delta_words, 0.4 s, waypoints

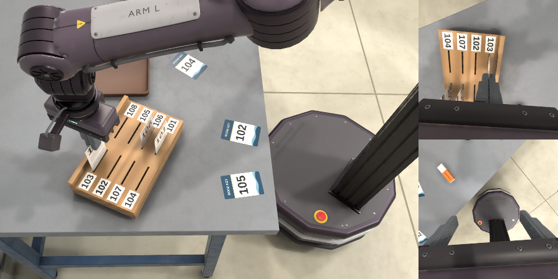R 209 588 846, 0 100 0, 63 0 78, 110. L -176 680 372, 0 100 0, -92 0 38, 0. Camera 798, 6 87 49, 100 -6 0

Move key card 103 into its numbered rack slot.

R right 0 tipaway 0 L down 10 tipaway 0
